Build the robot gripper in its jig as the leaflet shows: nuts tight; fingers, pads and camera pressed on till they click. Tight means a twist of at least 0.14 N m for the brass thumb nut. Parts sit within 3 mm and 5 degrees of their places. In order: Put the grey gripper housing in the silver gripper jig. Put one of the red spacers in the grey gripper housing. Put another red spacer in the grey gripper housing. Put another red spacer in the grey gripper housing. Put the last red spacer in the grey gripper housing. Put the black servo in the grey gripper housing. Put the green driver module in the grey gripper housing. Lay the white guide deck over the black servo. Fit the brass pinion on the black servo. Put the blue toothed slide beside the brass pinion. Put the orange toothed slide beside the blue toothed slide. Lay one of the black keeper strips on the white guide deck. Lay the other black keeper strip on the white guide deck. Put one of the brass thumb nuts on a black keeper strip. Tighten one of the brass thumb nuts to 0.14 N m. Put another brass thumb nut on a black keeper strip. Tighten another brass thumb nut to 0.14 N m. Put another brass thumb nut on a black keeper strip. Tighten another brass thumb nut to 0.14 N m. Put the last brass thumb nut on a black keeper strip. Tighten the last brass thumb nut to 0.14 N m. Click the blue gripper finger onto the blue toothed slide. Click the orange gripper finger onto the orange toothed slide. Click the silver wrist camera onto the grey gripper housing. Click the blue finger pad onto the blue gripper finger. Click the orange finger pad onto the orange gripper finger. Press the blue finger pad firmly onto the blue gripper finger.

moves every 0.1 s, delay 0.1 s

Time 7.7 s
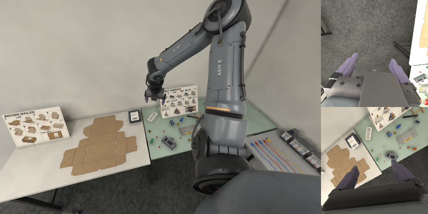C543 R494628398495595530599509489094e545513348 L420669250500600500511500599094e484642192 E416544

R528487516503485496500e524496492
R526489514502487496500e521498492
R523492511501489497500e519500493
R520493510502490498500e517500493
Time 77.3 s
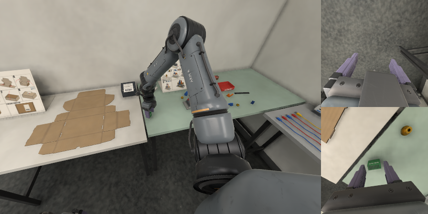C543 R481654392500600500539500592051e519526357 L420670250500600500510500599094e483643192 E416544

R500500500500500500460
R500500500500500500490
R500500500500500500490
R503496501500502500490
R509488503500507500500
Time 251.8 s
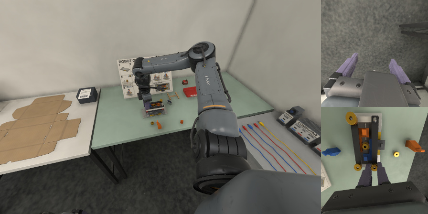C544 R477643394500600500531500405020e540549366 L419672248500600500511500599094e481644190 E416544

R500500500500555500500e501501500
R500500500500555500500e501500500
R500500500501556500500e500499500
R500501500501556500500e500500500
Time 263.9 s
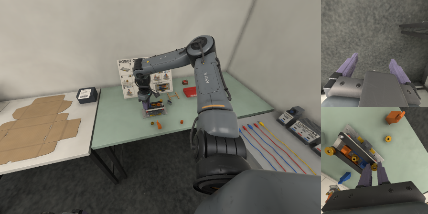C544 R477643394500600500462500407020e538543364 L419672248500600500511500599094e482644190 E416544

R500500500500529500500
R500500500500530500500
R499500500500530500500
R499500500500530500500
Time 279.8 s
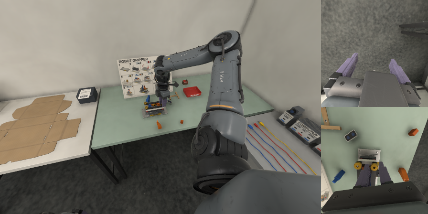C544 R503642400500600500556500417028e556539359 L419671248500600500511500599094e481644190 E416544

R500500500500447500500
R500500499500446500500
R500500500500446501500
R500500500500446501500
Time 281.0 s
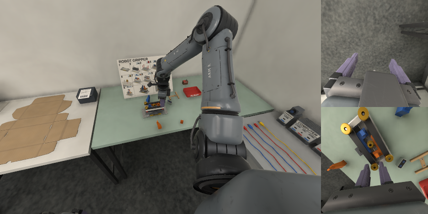C544 R504642401500600500506500600028e540522352 L419671248500600500511500599094e481644190 E416544

R500500500500446500500
R500500500500446500500
R500500500500447500500
R500499501500447500500
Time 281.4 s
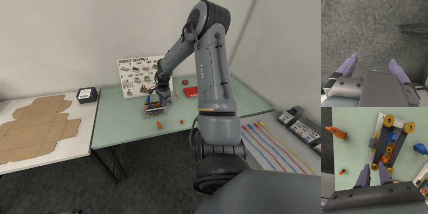C544 R504642400500600501430500571028e532519349 L419671248500600500511500599094e481644190 E416544

R500500501499447500500
R500500501500455500500
R500500500500466500500
R499501500500472500500e478499494
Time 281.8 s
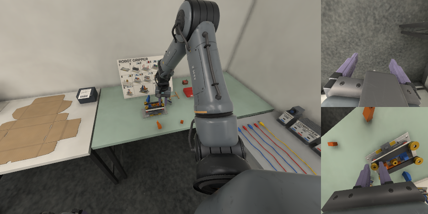C544 R504642401500600500400500506028e523517347 L419671248500600500511500599094e481644190 E416544

R500501500500473500500e453504488
R500500500500482500500e455506489
R499500499500493500500
R500500500
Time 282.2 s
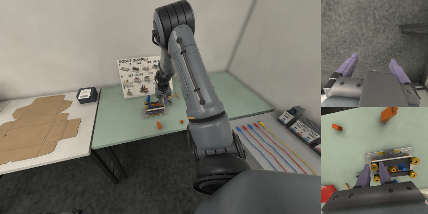C544 R503642401500600500404500473028e508518343 L418671248500600500511500599094e482644190 E416544

hold
R500500500500501500473
hold
hold
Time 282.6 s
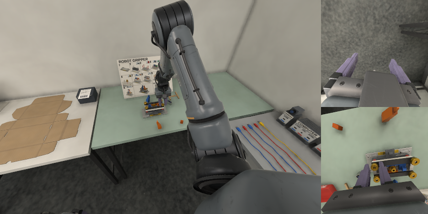C544 R503642401500600500404500473028e507519343 L419672248500600500511500599094e481644190 E416544

hold
hold
hold
hold
R500500500500516501500
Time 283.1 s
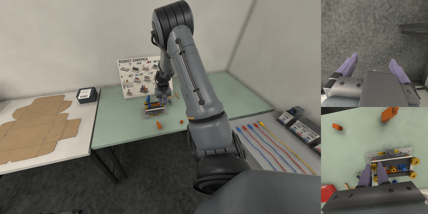C544 R504643401500600500404500473020e507519343 L419672248500600500511500599094e481644190 E416544

R500500500500539501500
R500500500500551501500
R500500500500553501500
R500500500500554501500e531499509
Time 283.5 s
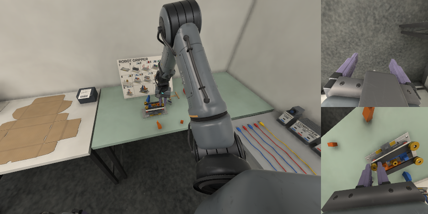C544 R504643401500600501403500522020e513517344 L419672248500600500511500599094e482644190 E416544

R500500500500554501500
R500500500500553501500
R500500500500553500500
R500500500500554500500
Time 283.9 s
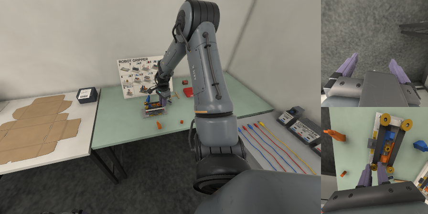C544 R504643401500600500451500587020e525518347 L419672248500600500511500599094e482644190 E416544

R500500500500554501500
R500500500500553501500
R500500500500553500500
R500500500500554500500
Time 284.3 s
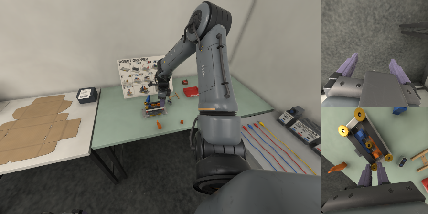C544 R504643401500600500532500595020e534520350 L419672248500600500511500599094e482644190 E416544

R500500499500554500500
R500500499500553500500
R500500499500553500500
R500500500500554500500
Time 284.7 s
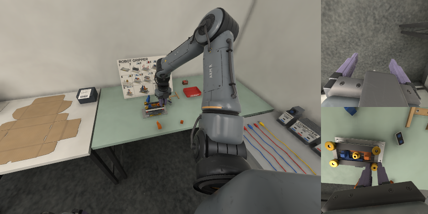C544 R504643401500600500591500541020e543524353 L419672248500600500511500599094e482644190 E416544

R500501500500554500500
R500501499500554500500
R499501499500553501500
R499501500499553501500
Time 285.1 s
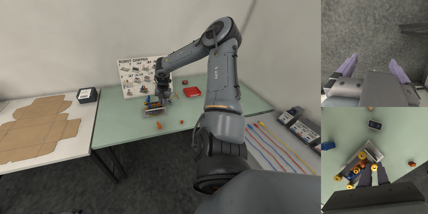C544 R504643401501600501591500459020e549530356 L419672248500600500511500599094e482644190 E416544

R499501500499554501500e509511504
R499501500500554500500
R499501500500553500500
R499501500500554501500
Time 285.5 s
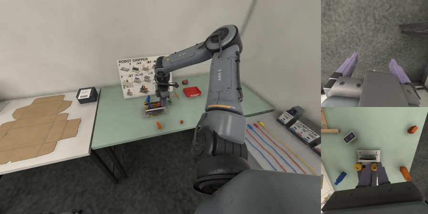C544 R504643401500600500531500405020e554535358 L419672248500600500511500599094e481644190 E416544

R499501500500554501500
R499501500500554500500
R500501500500553500500
R500501500500553501500
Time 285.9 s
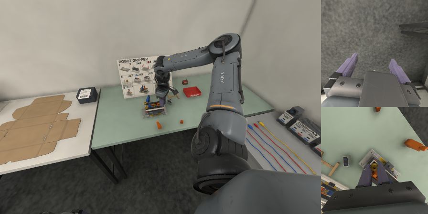C544 R504643401500600500451500413020e558541360 L419672248500600500511500599094e481644190 E416544

R500501500500554501500
R500501500500554500500
R500501500500553500500
R500501500500537500500
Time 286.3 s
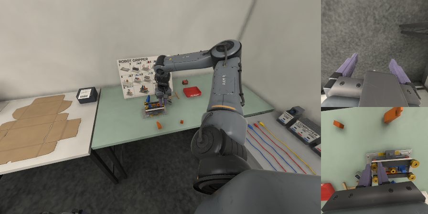C544 R504643401500600500403500478020e561546361 L419672248500600500511500599094e482644190 E416544

R500501500500515500500
hold
hold
R500501500500499500510
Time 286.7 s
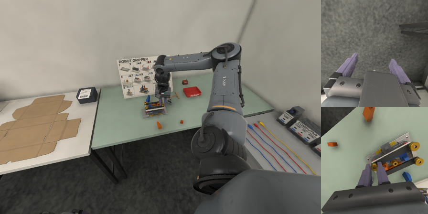C544 R504643401500600500401500511020e561548361 L419672248500600500511500599094e482644190 E416544

R500501500500499500507
hold
hold
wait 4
R500499501500493500500
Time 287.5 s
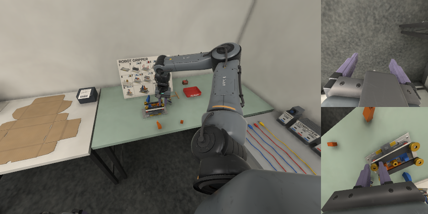C544 R504643401500600500401500511027e561548362 L419672248500600500511500599094e482644190 E416544

R500498501500473500500
R500498500500454500500
R500498499500447500500
R500499500500446500500
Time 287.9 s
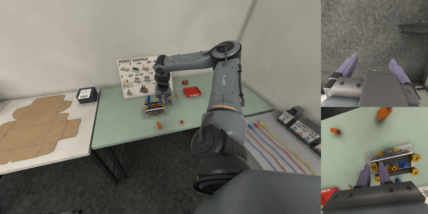C544 R504642401500600500404500472027e560546361 L419672248500600500511500599094e482644190 E416544

R499500500500446500500
R499500500500447500500
R500500500500447500500
R501500500500446500500
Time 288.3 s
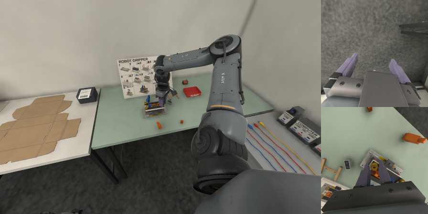C544 R503642401500600500456500410027e558541360 L419672248500600500511500599094e481644190 E416544

R500500500500446500500e490485495
R500500499500446500500
R500500500500447500500
R500500500500447500500
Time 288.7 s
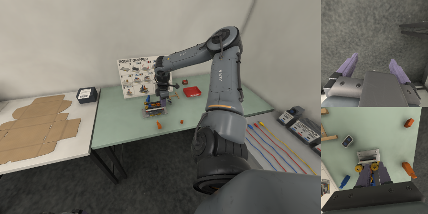C544 R504642401500600500537500407027e554535358 L419671248500600500511500599094e481644190 E416544

R500500500500446500500
R500500499500446500500
R500499500501447500500
R501500500500447500500
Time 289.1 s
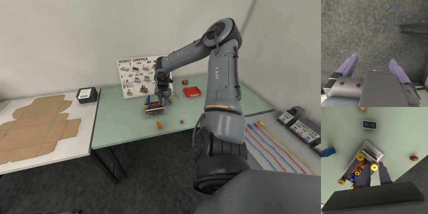C544 R503642400500600500594500465027e549529356 L419671248500600500511500599094e481644190 E416544

R501500500500446500500
R500500500500446500500e483487493
R500500501500447500500
R500500501500447500500
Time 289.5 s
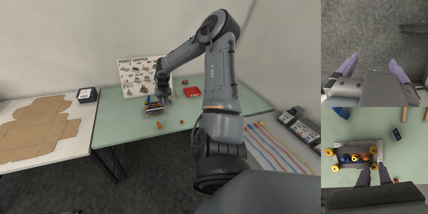C544 R504642400500600500589499546027e542524353 L419671248500600500511500599094e481644190 E416544

R500500500500446500500
R500499500500446500500
R500500500500447500500
R500500500500447500500
